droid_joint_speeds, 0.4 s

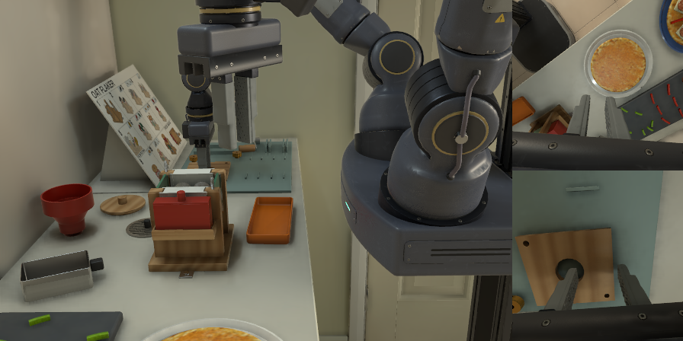R joints 1 44 -15 97 -16 36 1, 482 -286 879, 0 0 -100, -1 100 0, 50. L joints -3 -4 -14 106 -22 75 -45, 340 349 1142, 0 0 -100, 64 77 0, 19. Torso joints 578. Base. Camera 288 909 1304, 5 -94 -34, -100 -4 -4

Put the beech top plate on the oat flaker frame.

[0.02, 0.08, 0.00, -0.01, 0.00, -0.07, 0.00, 0.54, 0.00, 0.00, 0.00, 0.00, 0.00, 0.00, 0.00, 0.83, 0.000, 0.000, 0.000, 0.000]
